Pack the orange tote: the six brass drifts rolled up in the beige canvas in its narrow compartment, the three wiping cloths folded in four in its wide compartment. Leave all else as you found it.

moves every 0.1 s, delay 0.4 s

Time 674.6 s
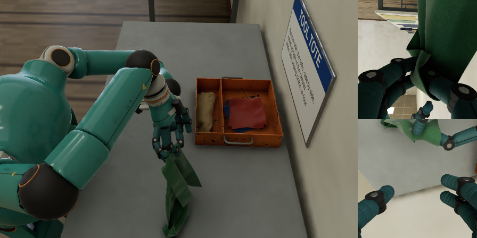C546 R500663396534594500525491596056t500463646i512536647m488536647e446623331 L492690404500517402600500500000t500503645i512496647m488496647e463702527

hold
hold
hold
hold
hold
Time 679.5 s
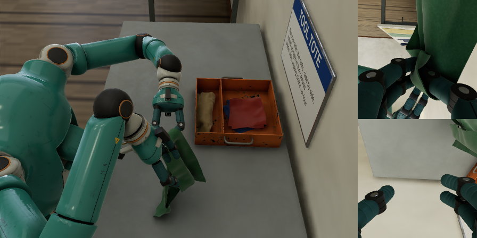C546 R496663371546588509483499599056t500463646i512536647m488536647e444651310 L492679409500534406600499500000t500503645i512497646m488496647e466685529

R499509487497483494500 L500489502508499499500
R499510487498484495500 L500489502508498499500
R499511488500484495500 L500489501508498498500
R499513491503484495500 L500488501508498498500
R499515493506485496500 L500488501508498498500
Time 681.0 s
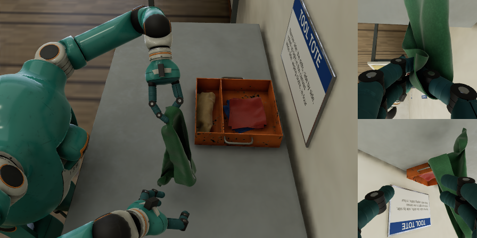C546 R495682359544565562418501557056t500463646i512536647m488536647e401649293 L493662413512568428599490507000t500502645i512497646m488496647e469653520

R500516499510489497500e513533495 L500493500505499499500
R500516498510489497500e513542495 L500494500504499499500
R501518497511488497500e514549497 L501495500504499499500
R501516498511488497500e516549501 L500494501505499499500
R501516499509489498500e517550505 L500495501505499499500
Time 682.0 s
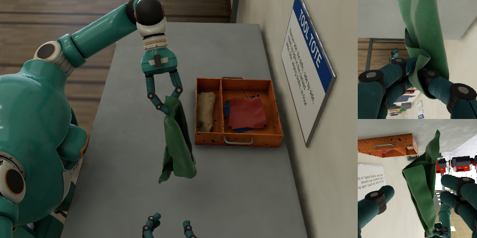C546 R495701357511528595401498512056t500463646i512536647m488536647e413682291 L493653414519580444598484510000t500502645i512497646m488496647e468641512

R500505500502497500500e505514506 L500498500
R500502500501498500500 L500497500501500499500
hold
hold
hold
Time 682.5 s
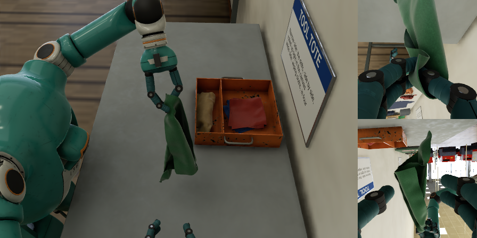C546 R495705357502518598400500502056t500463646i512536647m488536647e419699295 L493652414520583448598483510000t500502645i512497646m488496647e468638510

hold
hold
hold
hold
hold
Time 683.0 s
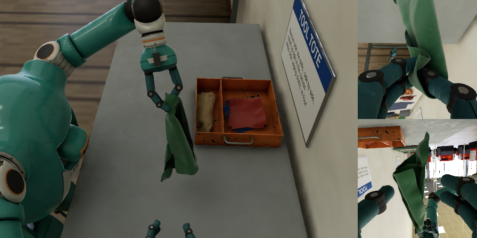C546 R495706357500517598400500500056t500463646i512536647m488536647e420701296 L493651414520583448598482510000t500502645i512497646m488496647e468638509

hold
hold
hold
hold
hold
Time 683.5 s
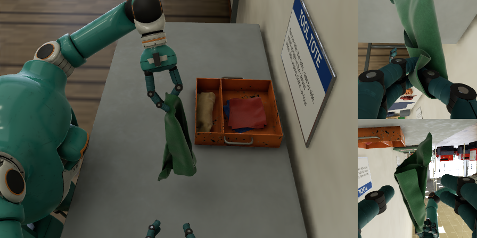C546 R495706357500517598400500500056t500463646i512536647m488536647e420701296 L493651414521583448598482510000t500502645i512497646m488496647e468638509

hold
hold
hold
hold
hold
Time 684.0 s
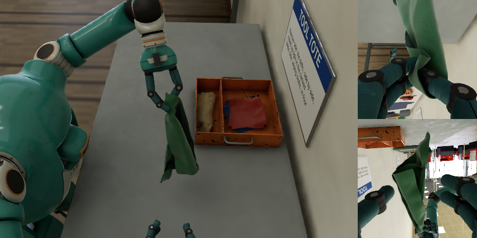C546 R495706357500517598400500500056t500463646i512536647m488536647e420701296 L493651414521583448598482510000t500502645i512497647m488496647e468638509

hold
hold
hold
hold
hold
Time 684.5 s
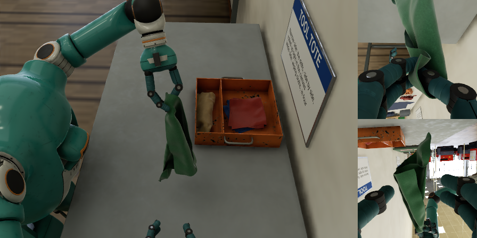C546 R495706357500517598400500500056t500463646i512536647m488536647e420701296 L493651414521583448598482510000t500502645i512497647m488496647e468638509

hold
hold
hold
hold
hold
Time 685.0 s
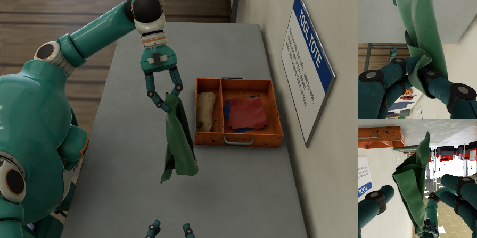C546 R495706357500517598400500500056t500463646i512536647m488536647e420701296 L493651414520583448598482510000t500502645i512497647m488496647e468638509

hold
hold
hold
hold
hold
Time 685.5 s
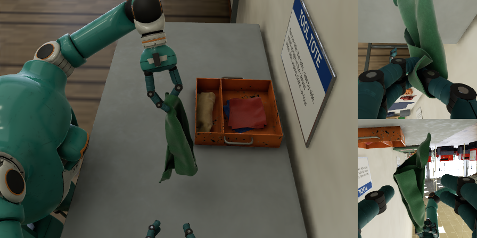C546 R495706357500517598400500500056t500463646i512536647m488536647e420701296 L493651414521583448598482510000t500502645i512497647m488496647e468638509

hold
L499500500499500500500
hold
hold
hold
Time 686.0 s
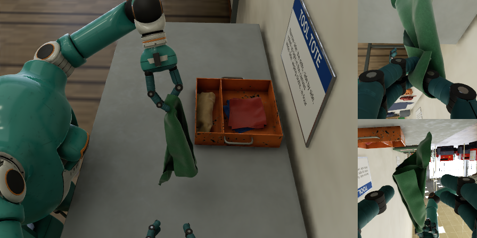C546 R495706357500517598400500500056t500463646i512536647m488536647e420701296 L493651414521583448598482510000t500502645i512496647m488496647e468638509

hold
hold
hold
hold
hold
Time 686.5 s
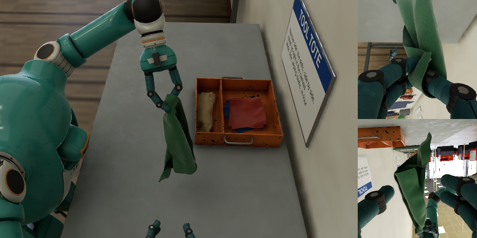C546 R495706357500517598400500500056t500463646i512536647m488536647e420701296 L493651414521583448598482510000t500502645i512496647m488496647e468638509

hold
hold
hold
hold
hold
